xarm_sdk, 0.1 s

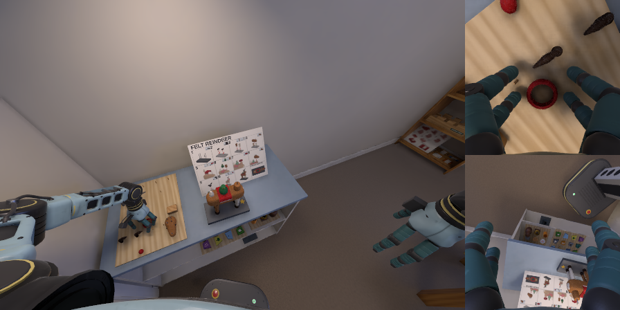R 302 -380 377, 0 1 -100, -71 71 1, 112, tips 19 -66 131, 19 66 131, -19 66 131, -19 -66 131. L 322 463 38, -26 1 -97, 6 100 0, 56, tips 19 36 131, 19 -36 131, -19 -36 131, -19 36 131. Base. Camera 131 12 799, 67 10 -73, 14 -99 0
right.set_servo_cartesian([302.5, -379.9, 377.3, 179.7, 0.2, -135.0])
right.set_gripper_position(850)
right.move_thumb(18.6, -65.9, 131.1)
right.move_index(18.6, 65.8, 131.2)
right.move_middle(-18.6, 65.8, 131.2)
right.move_ring(-18.6, -65.7, 131.2)
left.set_servo_cartesian([321.8, 462.6, 38.4, -180.0, -15.2, 176.6])
left.set_gripper_position(424)
left.move_thumb(18.6, 36.0, 130.8)
left.move_index(18.6, -35.9, 130.9)
left.move_middle(-18.6, -36.0, 130.8)
left.move_ring(-18.6, 35.9, 131.1)
base.move(0.0, 0.0, 0.0)

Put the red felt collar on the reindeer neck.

right.set_servo_cartesian([302.3, -380.0, 377.3, 179.6, 0.2, -135.0])
right.move_thumb(18.6, -65.8, 131.2)
right.move_index(18.6, 65.7, 131.2)
right.move_middle(-18.6, 65.7, 131.2)
left.set_servo_cartesian([322.7, 462.8, 28.0, -180.1, -15.0, 176.6])
left.set_gripper_position(427)
left.move_thumb(18.6, 36.1, 130.8)
left.move_index(18.6, -35.6, 130.9)
left.move_middle(-18.6, -36.3, 130.8)
left.move_ring(-18.6, 36.2, 131.1)
